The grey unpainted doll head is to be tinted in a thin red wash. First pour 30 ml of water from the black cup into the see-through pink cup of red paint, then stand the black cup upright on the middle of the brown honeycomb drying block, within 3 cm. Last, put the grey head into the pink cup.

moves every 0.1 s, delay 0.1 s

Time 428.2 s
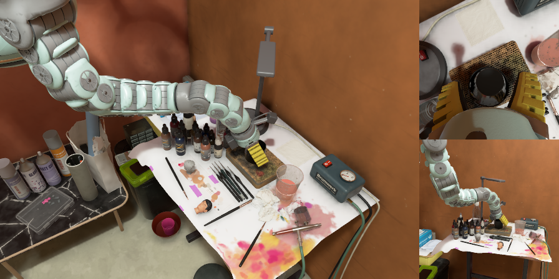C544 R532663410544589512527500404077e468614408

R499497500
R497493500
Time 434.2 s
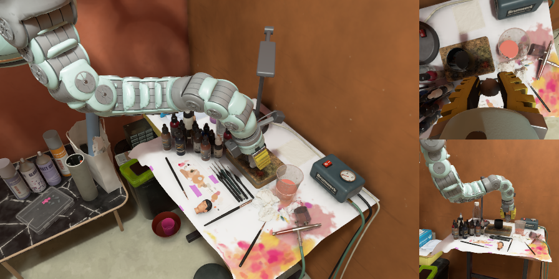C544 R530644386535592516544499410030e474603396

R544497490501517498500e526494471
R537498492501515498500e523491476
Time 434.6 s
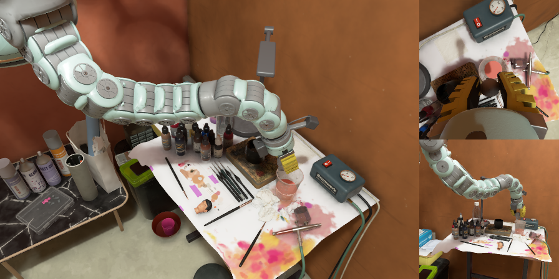C544 R549643382541591509522499402030e487598382

R509500499501504499500
hold
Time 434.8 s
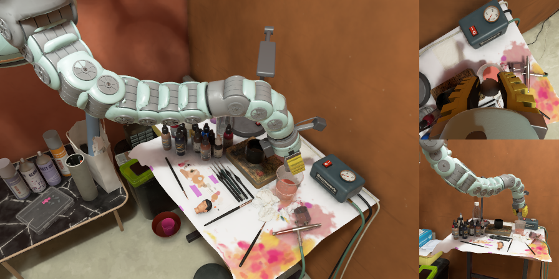C544 R551643381541591508519500402030e488597381

hold
hold
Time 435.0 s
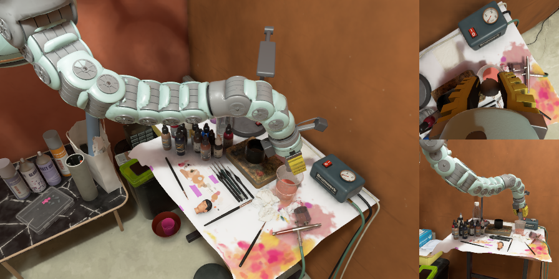C544 R551643381542591508518500402030e488597381

hold
R501506501
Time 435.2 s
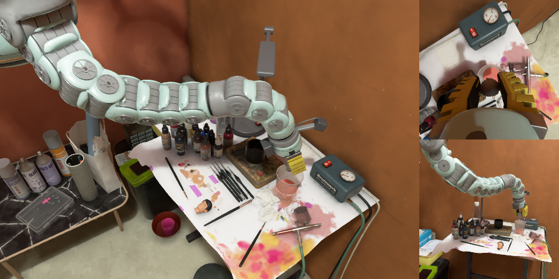C544 R551643382542591508518500402030e488597381

R500512500
R500515500
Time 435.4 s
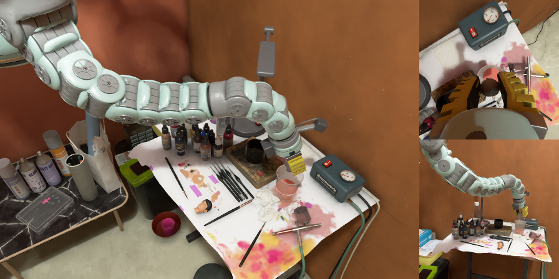C544 R551645382542591508518500402030e489597381

R499514500
R500513500
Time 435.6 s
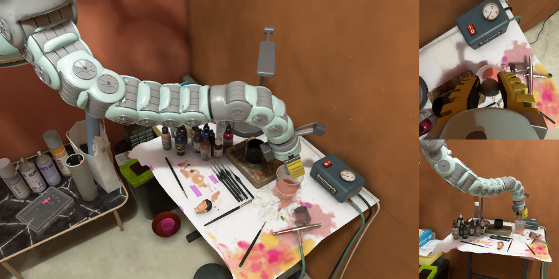C544 R551648382541591508519500402030e489599380

R500511500
R499507500
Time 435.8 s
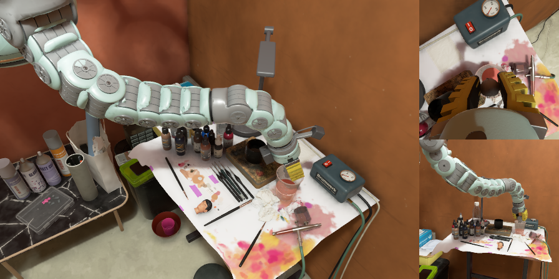C544 R551651382541591508518500402030e489599380

hold
hold
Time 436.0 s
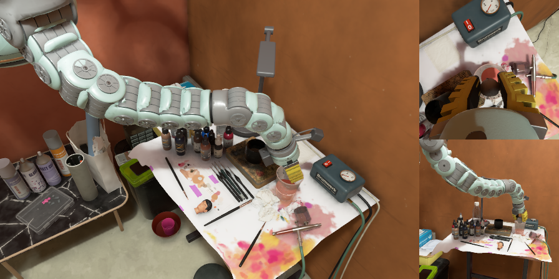C544 R551651382542591508518500402030e488600380

hold
hold
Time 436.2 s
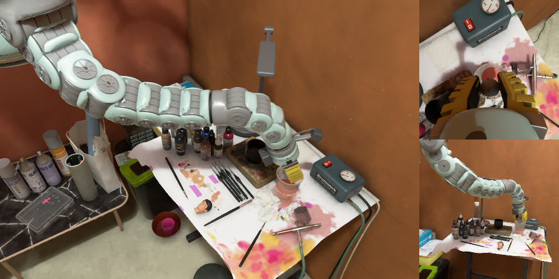C544 R551651382542591508518500402030e488600380

hold
R501500500500500500515
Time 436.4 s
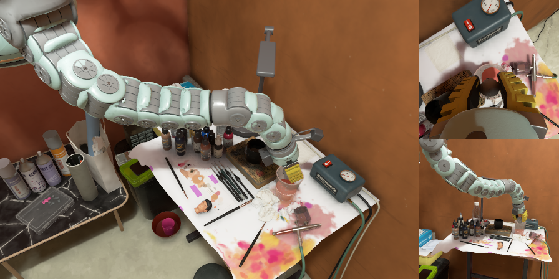C544 R551651382542591508519500402030e488600380

hold
hold
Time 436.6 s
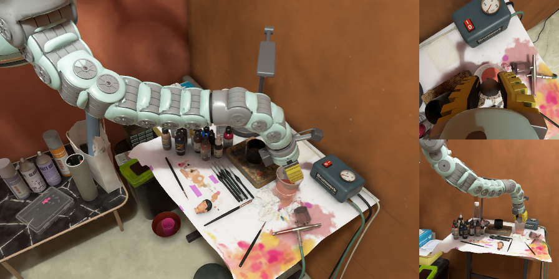C544 R551651382542591508518500402030e489600380

hold
hold
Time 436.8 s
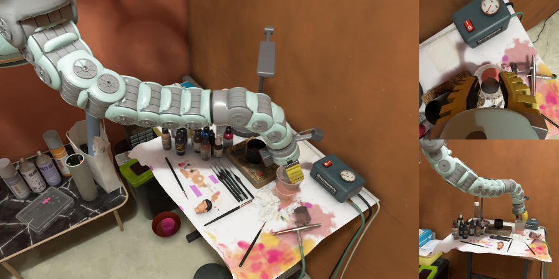C544 R551651382542591508518500402042e489600380

hold
R498496500
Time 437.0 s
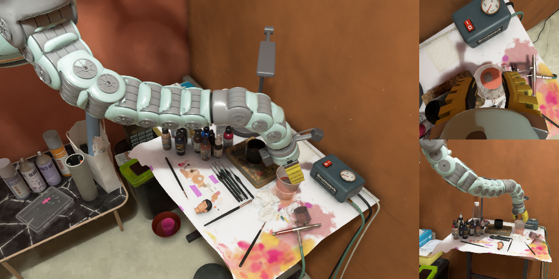C544 R551651382542591508519500402044e489600380

R496490500
R493483500500500500540
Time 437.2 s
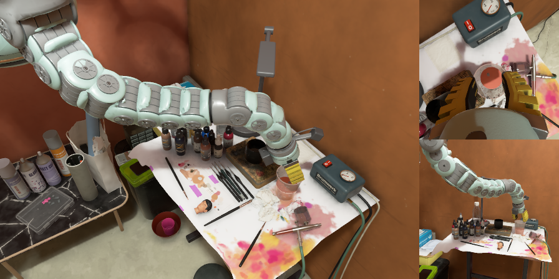C544 R551650382542591508519500402044e488600380

R488477499499500500540
R480474501499500500540
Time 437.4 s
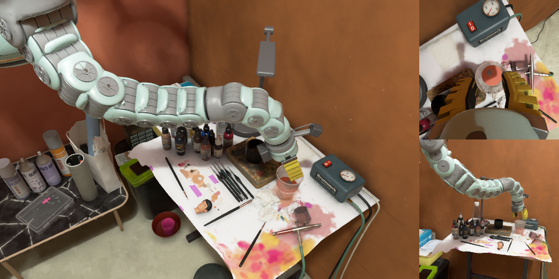C544 R548645381542590508518500402049e486600383

R470474504500500500538
R465476504e479490533
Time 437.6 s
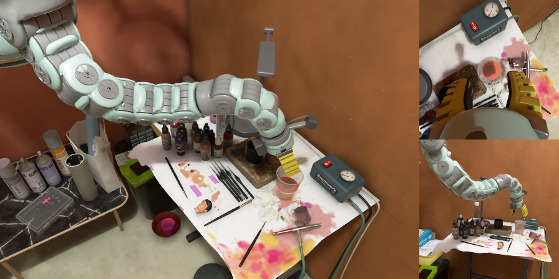C544 R542639382542590508519500402066e482601389

R466479502
R471482501
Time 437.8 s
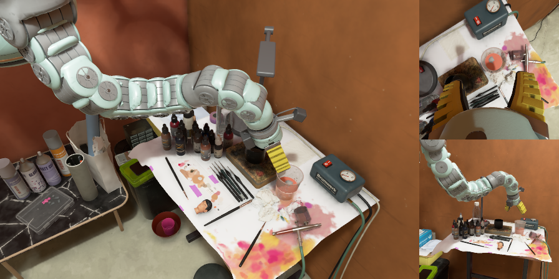C544 R537636382543590508518500402078e480600393

R478488502
R486492502500500501500
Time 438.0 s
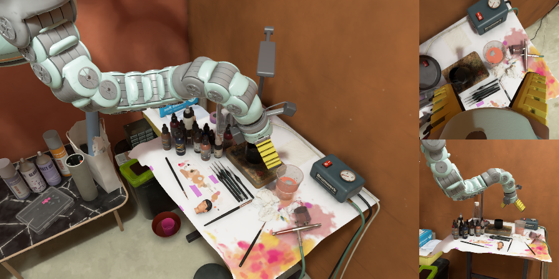C544 R530632383543590508518500402087e475597399

R494496501
hold
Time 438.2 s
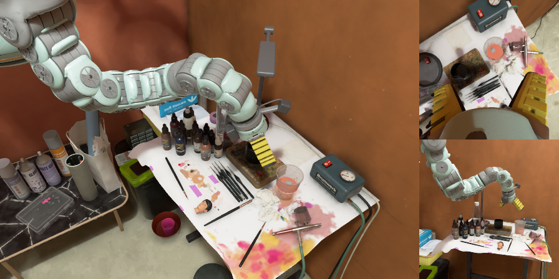C544 R528631383542590508518500402087e475597400

hold
hold
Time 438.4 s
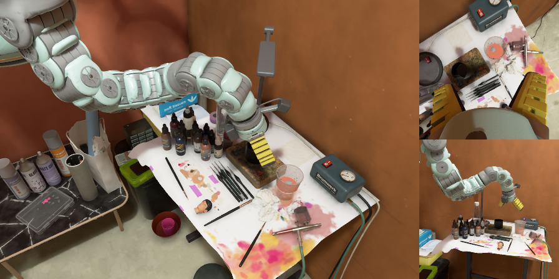C544 R529631383542591508518500402087e475597400

hold
hold
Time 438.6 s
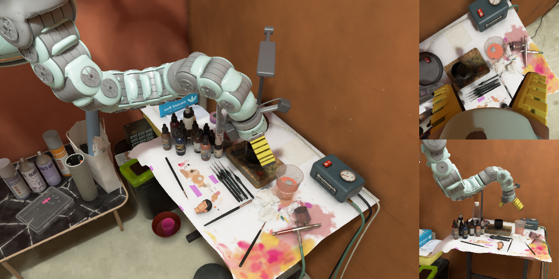C544 R529631383542591508518500402087e475597400

hold
hold
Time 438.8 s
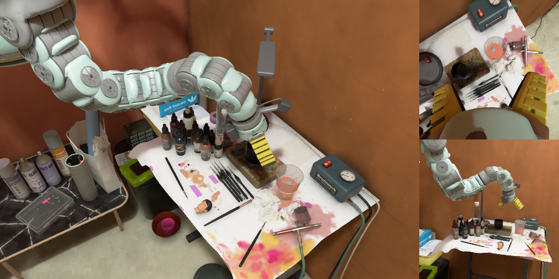C544 R529631383542591508518500402087e475597400

hold
hold
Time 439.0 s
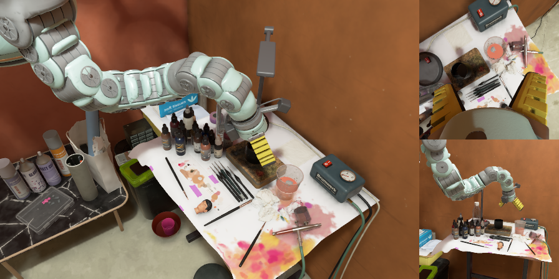C544 R529631383542591508518500402087e475597400

hold
hold
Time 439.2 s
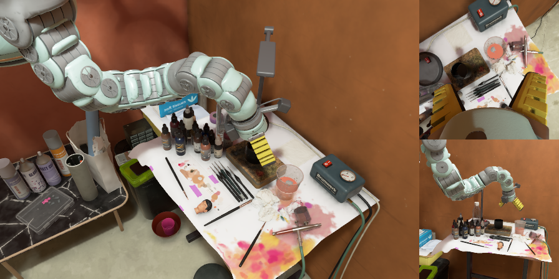C544 R529631383542591508518500402087e475597400

hold
hold
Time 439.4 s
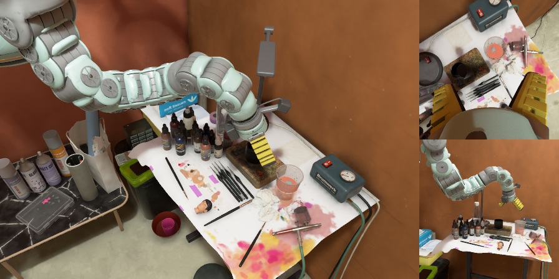C544 R529631383542591508518500402087e475597400

hold
hold
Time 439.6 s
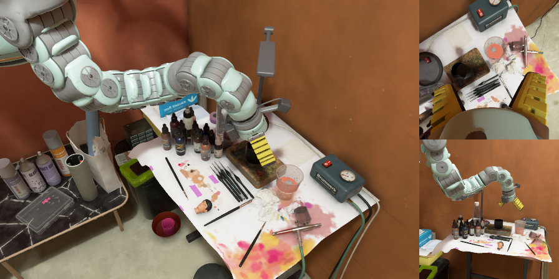C544 R529631383542591508518500402087e475597400

hold
hold
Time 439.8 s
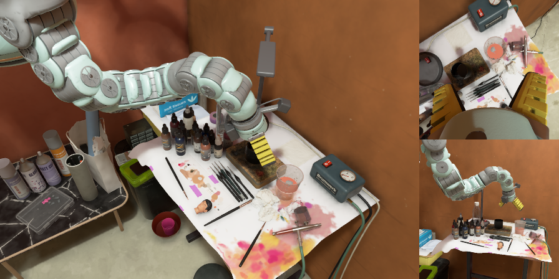C544 R529631383542591508518500402087e475597400

done
